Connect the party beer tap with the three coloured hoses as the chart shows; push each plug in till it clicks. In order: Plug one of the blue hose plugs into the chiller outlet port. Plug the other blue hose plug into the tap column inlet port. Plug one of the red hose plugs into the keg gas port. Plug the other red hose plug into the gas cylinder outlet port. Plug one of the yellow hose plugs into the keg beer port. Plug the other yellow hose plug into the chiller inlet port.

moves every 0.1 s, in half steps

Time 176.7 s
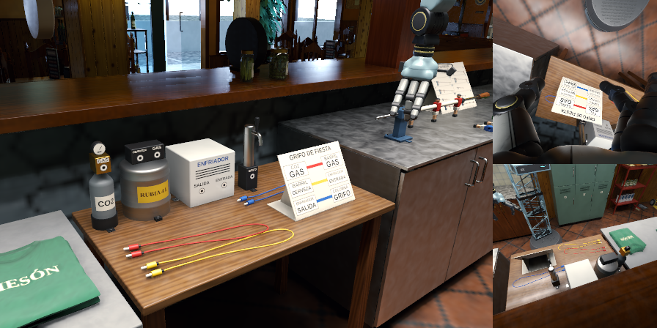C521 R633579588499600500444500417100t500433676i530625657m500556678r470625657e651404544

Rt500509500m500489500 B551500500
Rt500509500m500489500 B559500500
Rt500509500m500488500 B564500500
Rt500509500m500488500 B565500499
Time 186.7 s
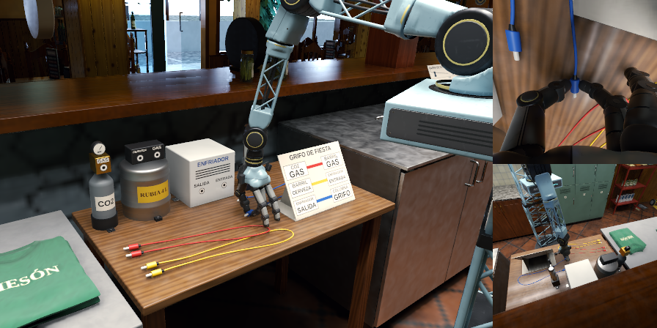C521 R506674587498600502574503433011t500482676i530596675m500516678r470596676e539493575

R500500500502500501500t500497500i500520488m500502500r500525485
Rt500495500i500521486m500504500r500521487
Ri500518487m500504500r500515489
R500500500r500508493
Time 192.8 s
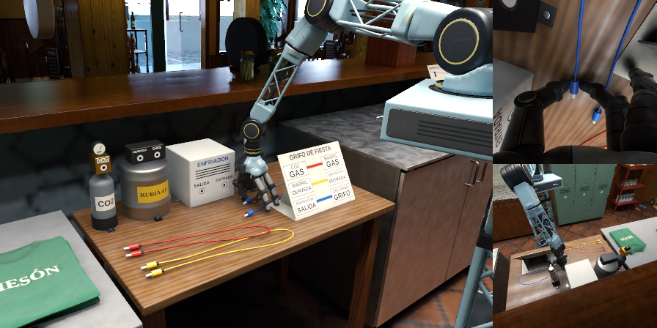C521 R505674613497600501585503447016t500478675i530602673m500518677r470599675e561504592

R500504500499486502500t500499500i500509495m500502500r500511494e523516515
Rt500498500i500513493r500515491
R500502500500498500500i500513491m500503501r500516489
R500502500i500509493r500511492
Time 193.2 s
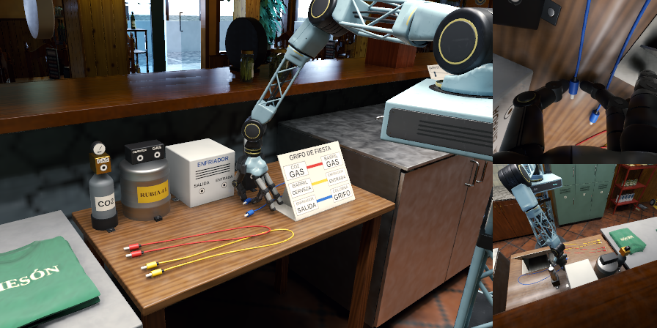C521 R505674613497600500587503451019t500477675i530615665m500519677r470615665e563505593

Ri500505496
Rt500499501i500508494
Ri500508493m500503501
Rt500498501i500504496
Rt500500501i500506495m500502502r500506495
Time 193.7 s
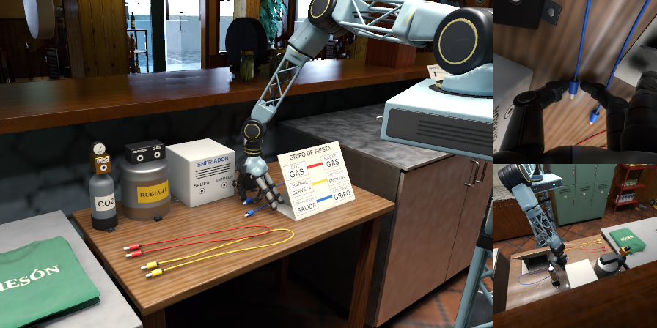C521 R505674613497600500587503451019t500477676i530618663m500520677r470618662e563505593

Rt500504500m500498501
Rm500497501
Rt500505500m500496501
Rt500504500m500496500r500501499
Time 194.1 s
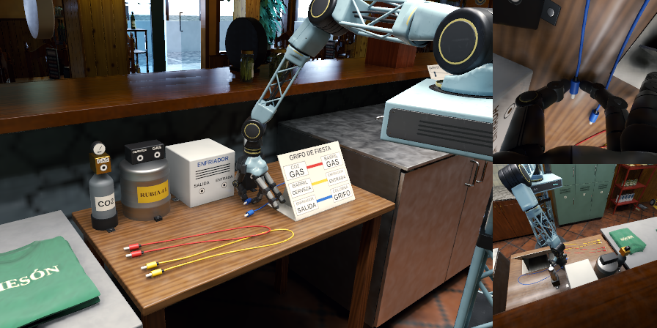C521 R505674613497600500587503451015t500480676i530623658m500519678r470624657e563505593

Rt500502499i500501499m500497499r500500501
Rt500504498i500498502m500492497r500495504
Rt500506497i500493505m500489495r500493506
Ri500491507r500490509
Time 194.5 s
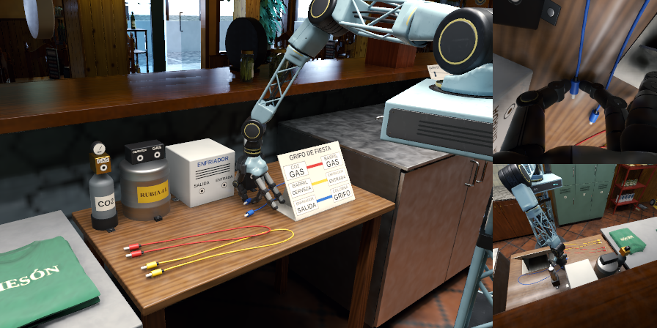C521 R505674613497600500587503451012t500481675i530620661m500517677r470618663e563505593

Rt500507498i500491507m500489497r500493505
Ri500495503r500495504
Ri500498501r500494504
Rr500494504
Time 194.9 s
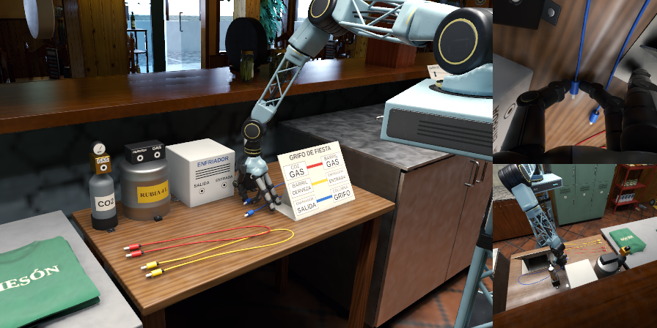C521 R505674613497600500587503451012t500482676i530606672m500517677r470610669e563505593

R501500498
R508486490
R512468482500502500500t500507497i500504497m500490496r500498501
R515448474500512500500
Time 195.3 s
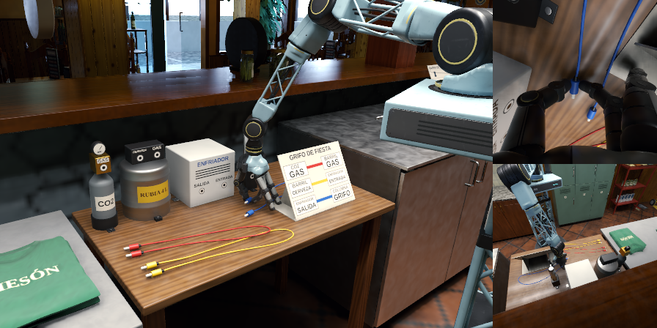C521 R506671611497600500587503450012t500482676i530603673m500517678r470605672e563501593

R513438468498524499500r500498501
R500436468498532499500r500497501
R487438470498536499500
R470444472498538499500r500497502
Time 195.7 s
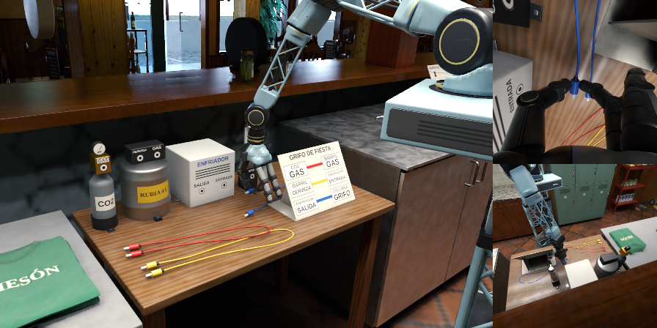C521 R506659605496600501574503433012t500482675i530602674m500517678r470601673e560486588

R461448476497540498500r500495502
R453454478497540498500
R449456481498538499500r500498501
R445458479498538499500r500497501
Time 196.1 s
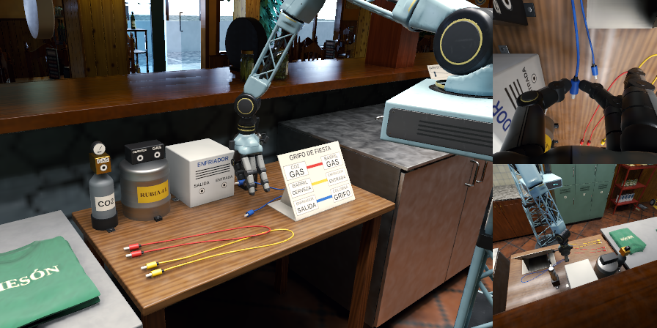C521 R497649600497600500552501415012t500482675i530601674m500517678r470597675e554479582

R444456481498538499500
R446458482497538501500
R448458482497538501500
R449456481498538499500
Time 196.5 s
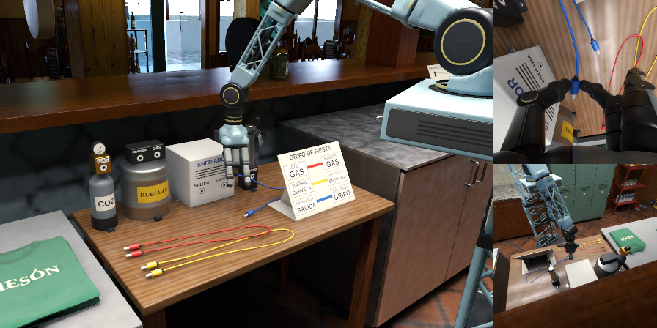C521 R486640596497600499527500404012t500482675i530601674m500517678r470594676e548473576

R447456480498538499500
R447456480498538499500
R447458480498538499500
R446458482498538499500
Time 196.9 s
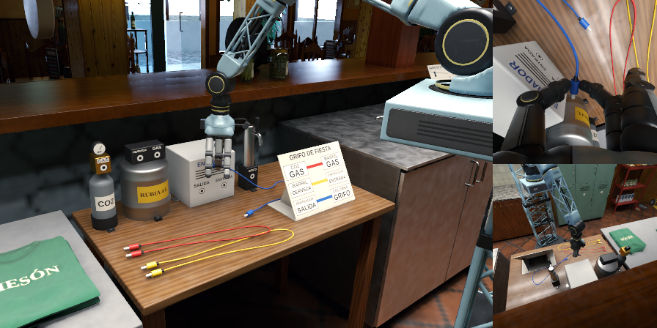C521 R475631592497600499499498400012t500482675i530601674m500517678r470594676e543469569

R445458479497538501500
R447456480497538501500
R449456481498538499500
R446458482498538499500
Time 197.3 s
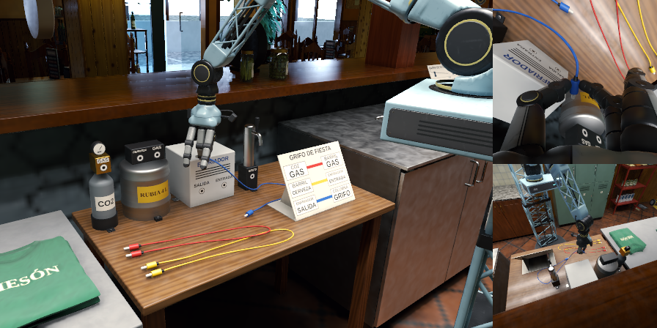C521 R464622588497600498471497404012t500482675i530601674m500517678r470594676e538465562

R449460481498538499500
R467472489500524500500
R489488496
R499500502500502500500
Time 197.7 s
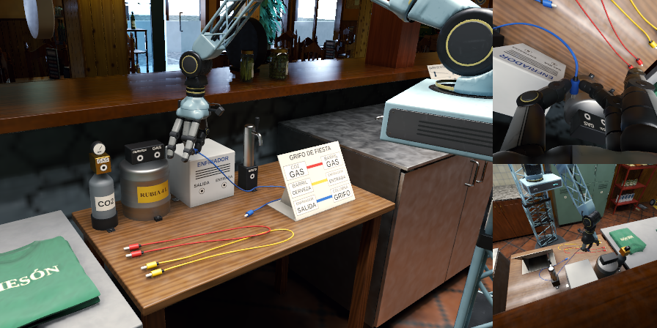C521 R457616585497600498455497411012t500482675i530601674m500517678r470594676e534464557

hold
hold
R501498498
hold
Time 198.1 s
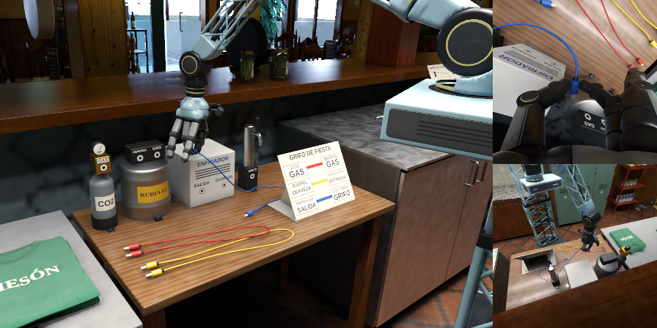C521 R457616585497600497454496411012t500482675i530601674m500517678r470594676e534464557

hold
hold
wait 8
R500478500500504500500
R496456503500508500500
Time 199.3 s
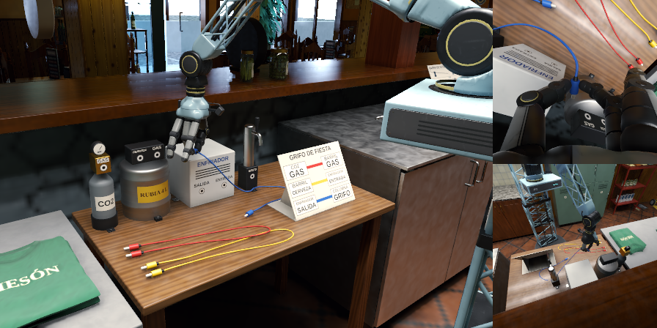C521 R457615586497600497453496412012t500482675i530601674m500517678r470594676e534463556

R477436508500518500500
R456434512498528499500
R424454522497534501500
R405484527497534501500
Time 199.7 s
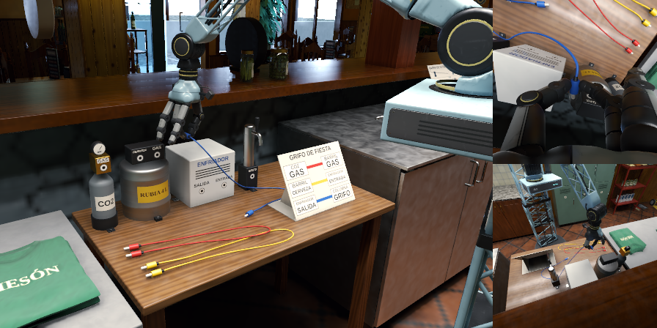C521 R448602588496600497438495421012t500482675i530601674m500517678r470594676e533461553

R401510534498534499500
R409522536498530499500
R436528533500518500500
R459532528
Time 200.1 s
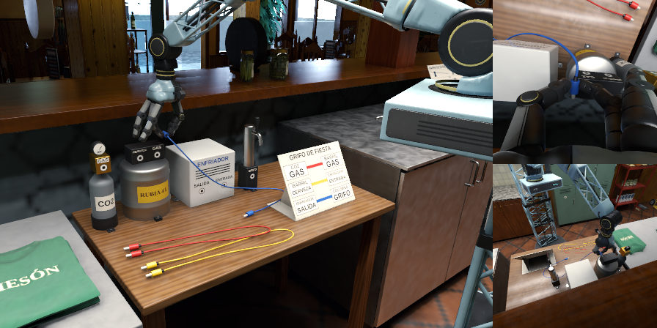C521 R430606595497600496424495435012t500482675i530601674m500517678r470594676e523480553

R483534518
R493534508503500504500
R500524500508502514500
R503512499516504525500
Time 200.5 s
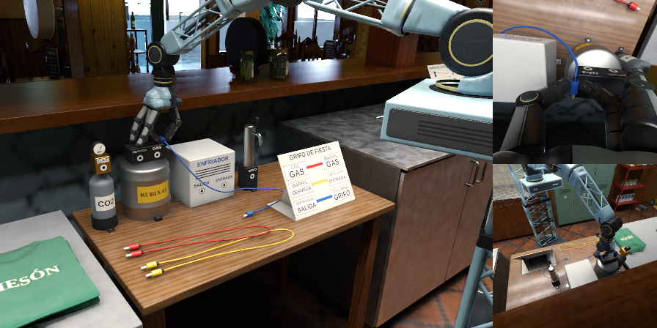C521 R427611598493600499423494436012t500481675i530601674m500516677r470594676e522485553

R504514497519504531500
R504516497520504534500
R504516497519504531500m500493498
R502518497519506531500
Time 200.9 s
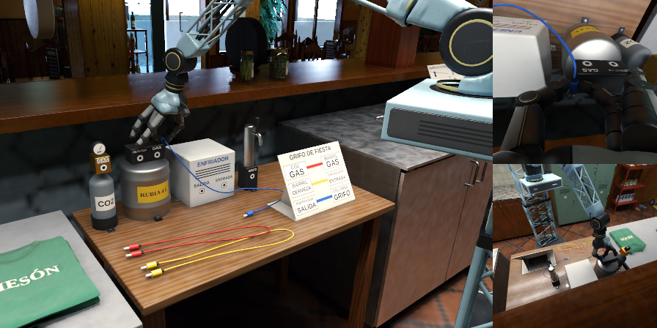C521 R428612598471595513424485437012t500480676i530601674m500515675r470594676e526470551

R500518496519506531500
R500520496519506531500
R498520495520504530500
R501520494518504529500
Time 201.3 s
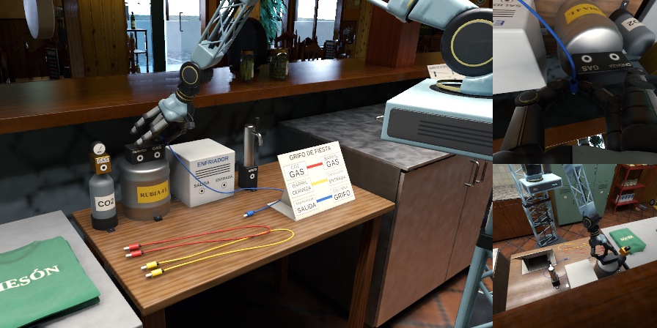C521 R428612598452583527425477438012t500479676i530601674m500515675r470594676e525464544

R498518495513504518500
hold
hold
hold
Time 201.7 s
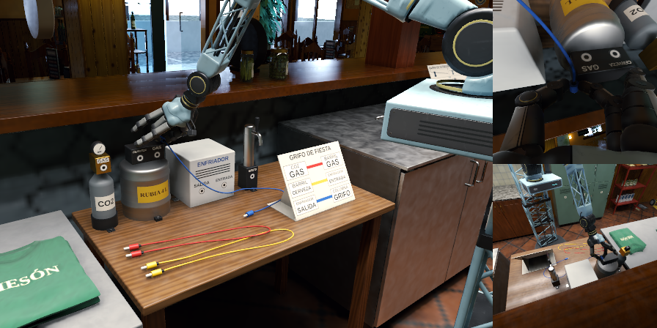C521 R428612598445577532426474438012t500479676i530601674m500515675r470594676e522464540

hold
Rt500517493i500509494m500481493r500505498
Rt500527487i500510494m500466483r500507497
Rt500534483i500508495m500458476r500504498
Ri500504497m500458475r500499500
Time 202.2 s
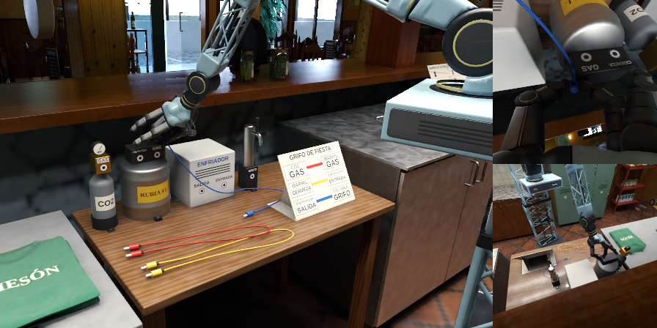C521 R428612598445577532426474438011t500480675i530609670m500514675r470599674e522464540

Rt500533483r500497501
Ri500499500r500497501
Ri500496502r500498501
Ri500494504
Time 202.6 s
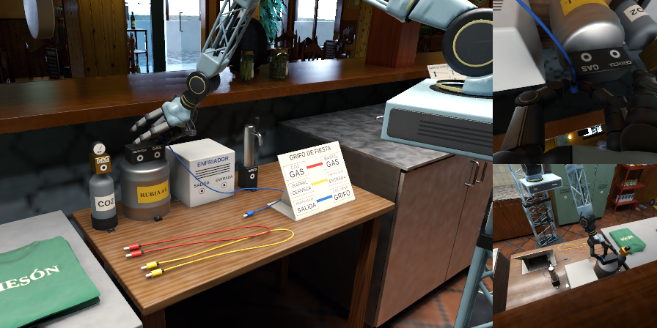C521 R428612598445577532426474438010t500480675i530606671m500514675r470596676e522464540

Ri500493504r500499501
Ri500515489r500514493
Ri500516489r500519489
Ri500517487r500519488
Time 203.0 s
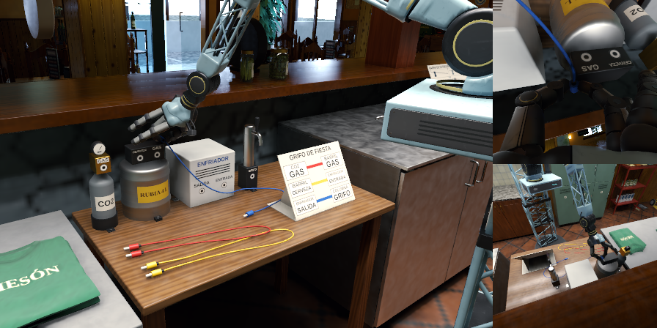C521 R428612598445577532426474438010t500480675i530617663m500514675r470610668e522464540

Ri500512490r500518487
Rr500514489
hold
hold
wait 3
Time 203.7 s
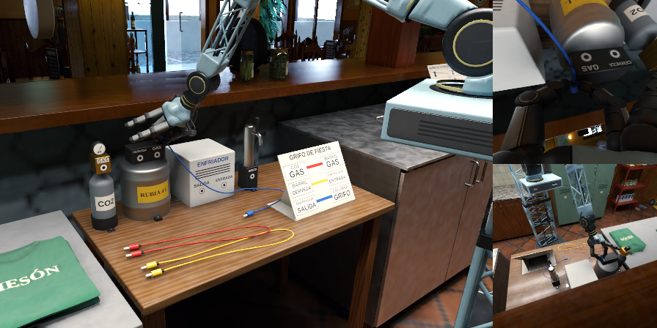C521 R428612598445577532426474438010t500480675i530627655m500514675r470625657e522464540

R503490490
R514470483498500499500
R538470464497502501500
R569492449496504503500e520454488
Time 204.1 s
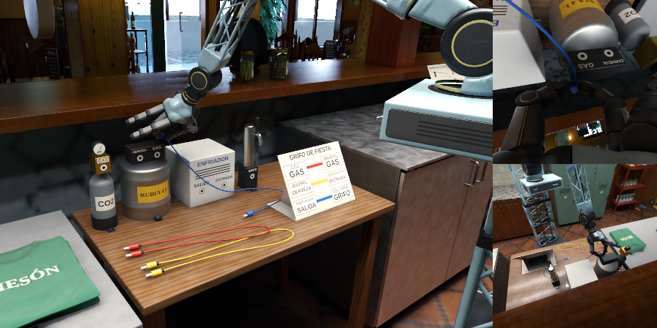C521 R431608594445578531426473438010t500481675i530627655m500514675r470625657e524458538

R590524454494504503500e519472506
R599544470494504503500e519492527
R603556484494504503500e521506541
R603558488494504503500e519518547
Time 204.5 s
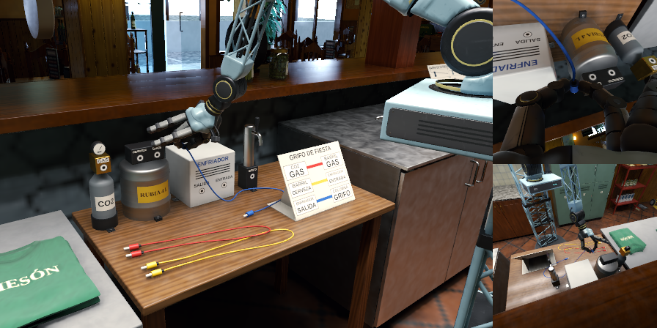C521 R451615587444577530425469442010t500481675i530627655m500514675r470625657e528455541

R598566493494504503500e517532555
R590574495494504503500e514544558
R574586498494504503500e505562558
R557598500494504503500e497580555
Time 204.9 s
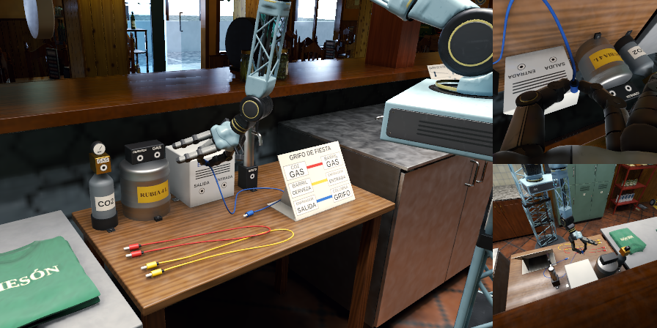C521 R469630585443577529424464446010t500481675i530627655m500514675r470625657e530464552

R536610502494504503500e489598549
R515614506495504502500e489608544
R500610509496504503500
R492600514496502503500
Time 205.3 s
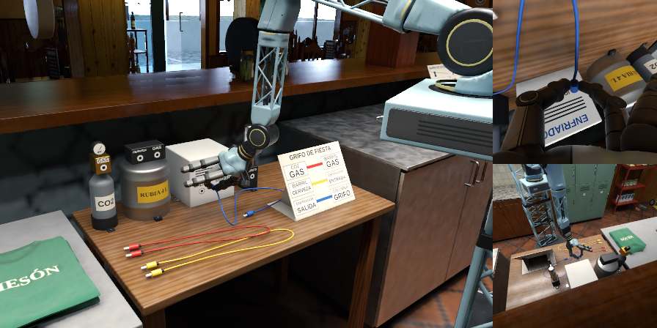C521 R473653587443577528423461450010t500481675i530627655m500514675r470625657e528485561

R485572519
R481540526499500502500
R488516518
R496504507
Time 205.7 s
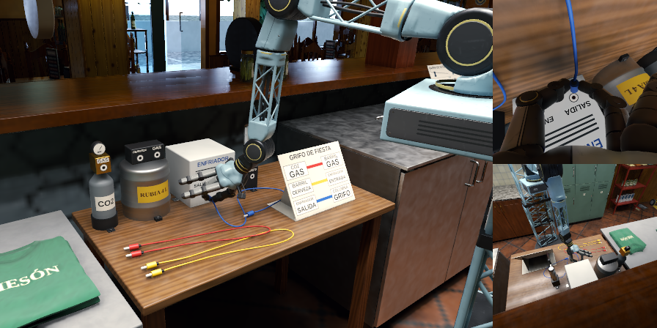C521 R471664591442577527423459450010t500481675i530627655m500514675r470625657e528497565

hold
hold
R495496509500498500500
R491494520
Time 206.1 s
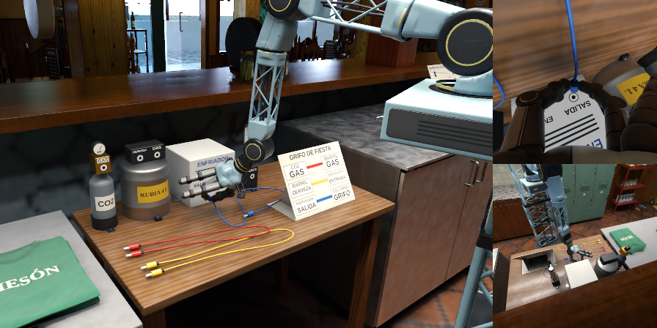C521 R470664592442577527424459450010t500481675i530627655m500514675r470625657e529496565

R489494524500496500500
R491496520
R492496514
R495498509
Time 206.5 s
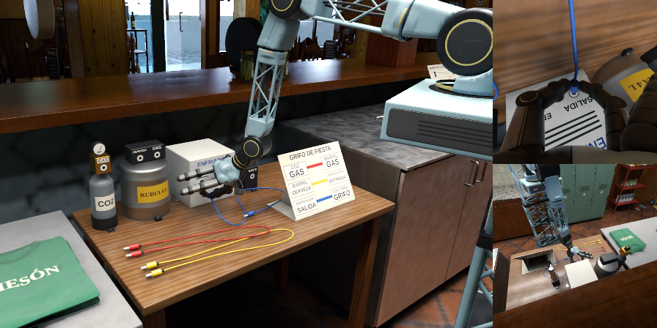C521 R468663596441577526425459448010t500481675i530627655m500514675r470625657e531496567

R498500503
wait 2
R500500500
hold
R499500502498498499500
R497500505
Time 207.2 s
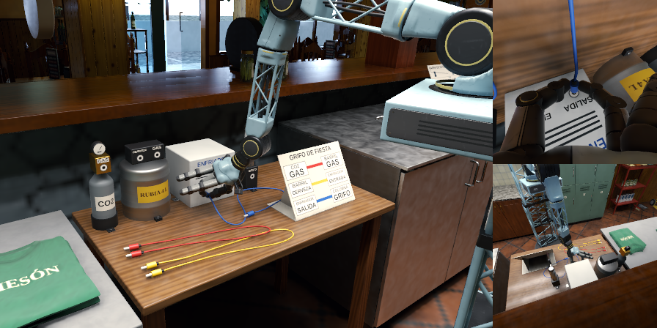C521 R468663596441577525425459448010t500481675i530627655m500514675r470625657e531496568

R492500514
R486500517
R486500517
R489498517
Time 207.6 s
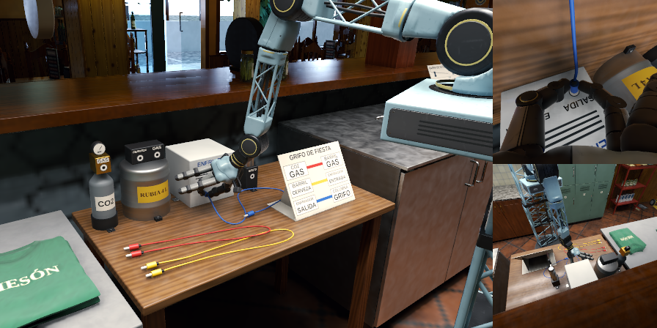C521 R466663599441577525425459448010t500481675i530627655m500514675r470625657e532497569

R488500514
R487498516500500500500
R487500516
R486500517
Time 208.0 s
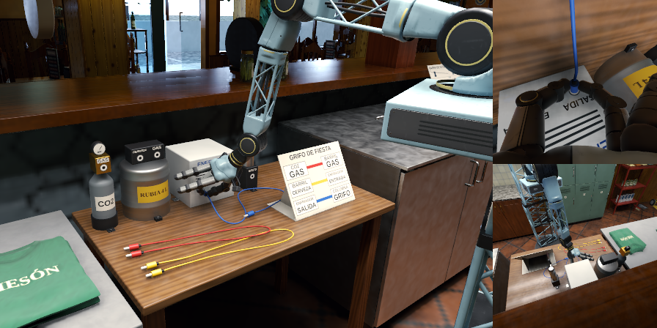C521 R465663599442578524425460448010t500481675i530627655m500515675r470625657e533497570

hold
hold
R491500511498500499500
R490498513497500498500
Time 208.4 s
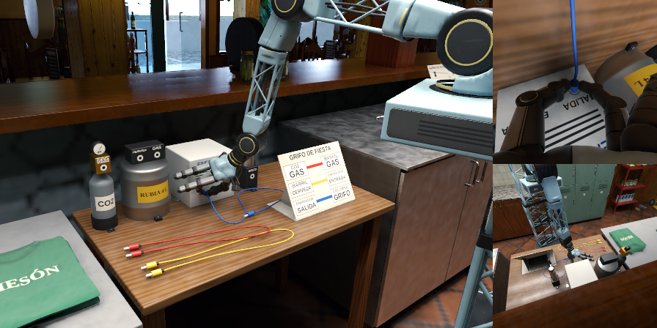C521 R465663600442578523425460448010t500481675i530627655m500515675r470625657e533497570

R490498513497500496500
R490496513497500496500
R490498513
R490498513
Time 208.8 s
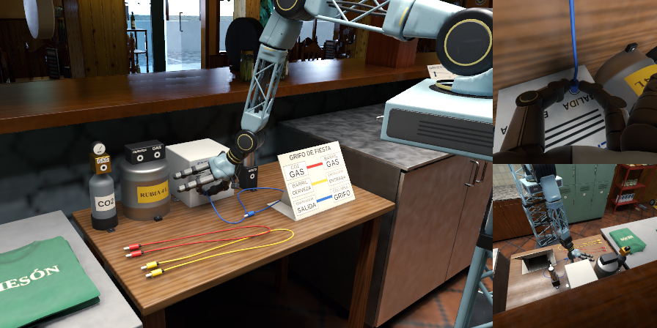C521 R465663600444580521424460449010t500481675i530627655m500515675r470625657e535497572

R490498513499500502500
hold
hold
R493498508
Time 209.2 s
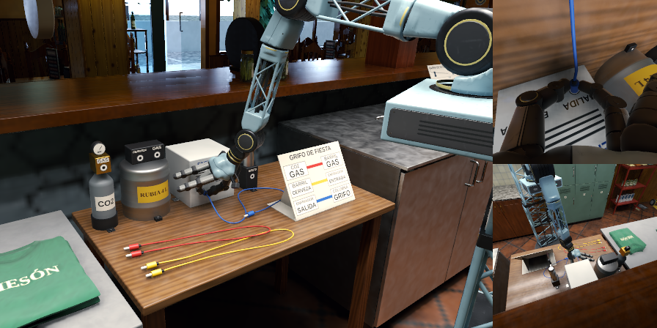C521 R465663600444580520424460449010t500481675i530627655m500515675r470625657e536497573

R497498505
R500498500
R502498497
hold
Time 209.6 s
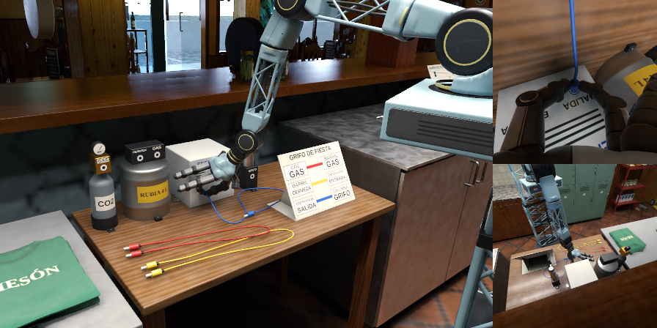C521 R465663600444580521424460449010t500481675i530627655m500515675r470625657e535496572

hold
Rt500525489m500467483
Rt500509497m500488496r500501500
Rt500499500m500499500
Rm500501500
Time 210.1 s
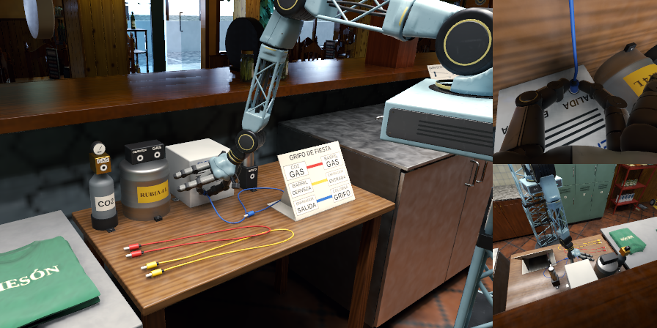C521 R465663600444580521424460449014t500479676i530627655m500516676r470625657e535496572

Rt500500499
Rr500500501
R503498499
R513484493
R524466486500502500500m500498499
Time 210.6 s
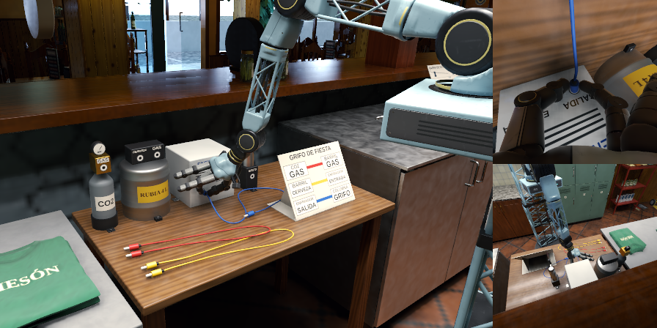C521 R466662599444580521424460449015t500479675i530627655m500517676r470625657e535495572

R528442483497510498500
R524424481492518493500t500499500i500499501m500501501
R516412484487528490500m500503502
R516410484483534489500t500498501i500498501m500504502
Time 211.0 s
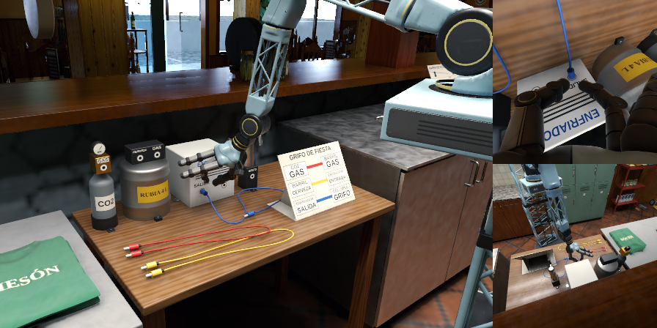C521 R471647596449583523417460461015t500478675i530626656m500517677r470624658e535478566

R523414483483536489500i500499501m500503501
R534422480483536489500m500503501
R552442476483536489500
R569462474484536487500i500499501
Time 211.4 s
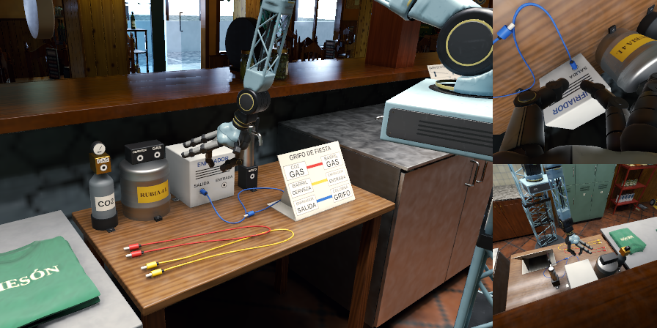C521 R478632591461589524408463488020t500477676i530626656m500521678r470624658e536460556

R581484474483536486500
R582496472482534488500
R585508474483534489500
R584512476483536489500
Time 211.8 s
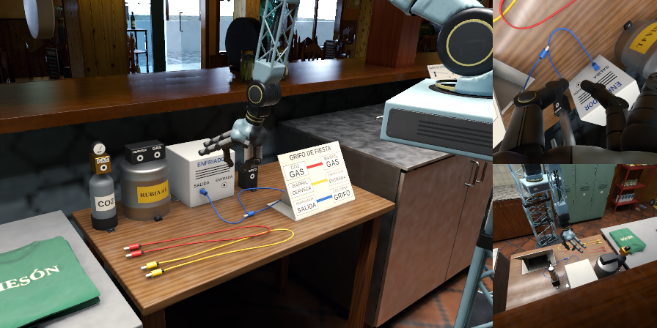C521 R496630586474594522406470515021t500477676i530625657m500521678r470624658e538453553

R582518477484536487500
R580526480483536486500
R569544488482534488500
R555562501483534489500
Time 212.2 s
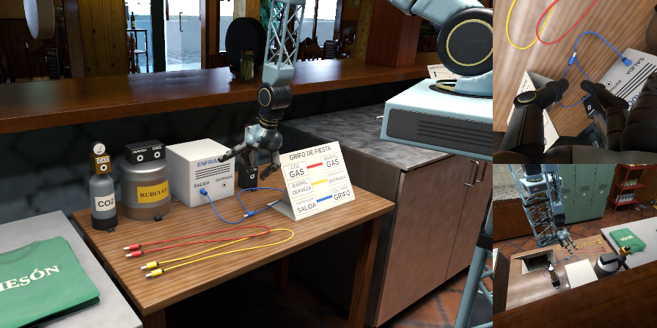C521 R512636581486598515411481542021t500477676i530625657m500521678r470624658e539455555

R529576514483534489500
R505582524483536489500
R486582529483536489500
R478578531485534489500
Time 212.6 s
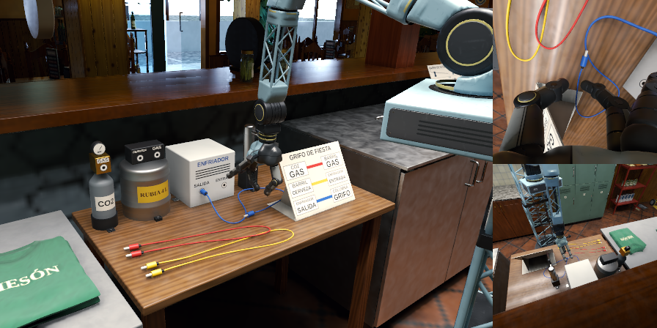C521 R515653585497600505424494565021t500477676i530625657m500521678r470624658e534471560

R477568529487528490500e465580501
R483554523490522494500e473566499
R490530513495512497500e487536499
hold
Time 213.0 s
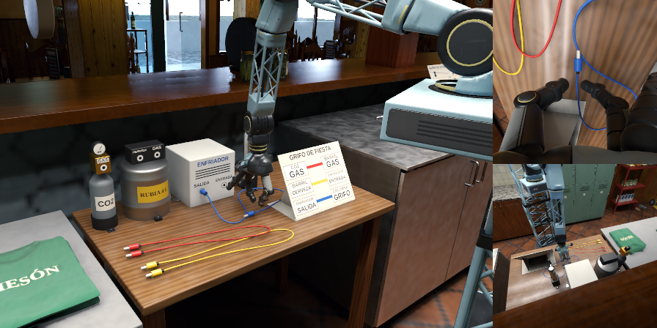C521 R512664590503600497436504577021t500477676i530625657m500521678r470624658e528485561

hold
hold
R490508494
R481516489502498501500
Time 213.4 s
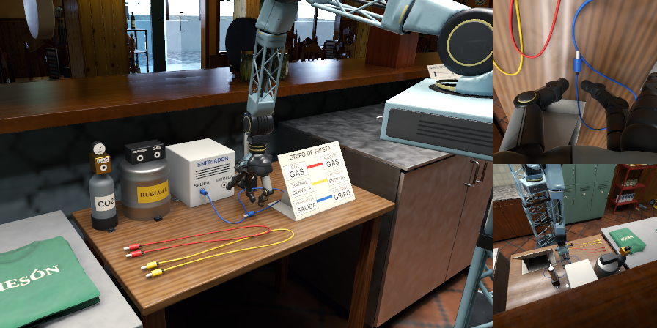C521 R511665590502600497436504577021t500477676i530625657m500521678r470624658e528485561

R478520486502496501500
R482522488502496501500
R490524494
R497524496
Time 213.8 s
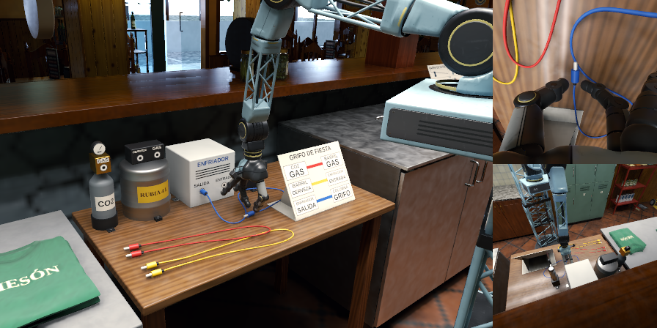C521 R507669587502600498434503575021t500477676i530625657m500521678r470624658e525489559

R506518494
R509512491
R508510493
R505512496
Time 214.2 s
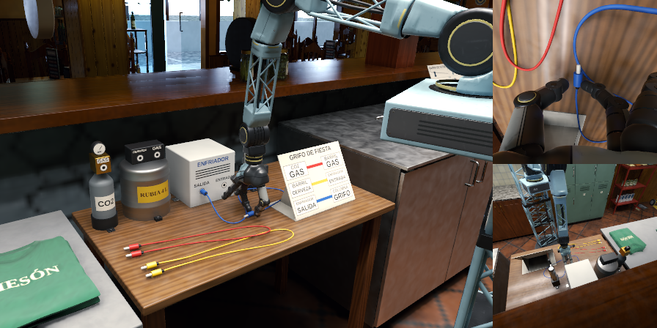C521 R508672586502600498434503575021t500477676i530625657m500521678r470624658e525492560

R501512498
R500510500
R500506500
hold
